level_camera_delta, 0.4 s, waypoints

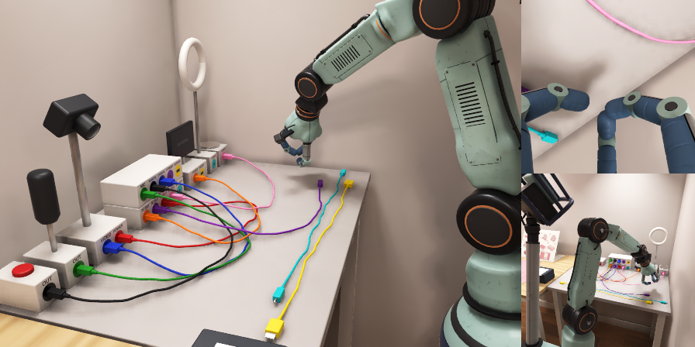R 90 376 1165, -13 86 49, -21 -51 84, 12, tips 0 -28 133, 6 2 133, -7 2 134. Base. Camera 446, -1 35 94, 100 2 0

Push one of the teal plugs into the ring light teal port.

R561503516503530499497t500509496i484492485m516492484 B500500500
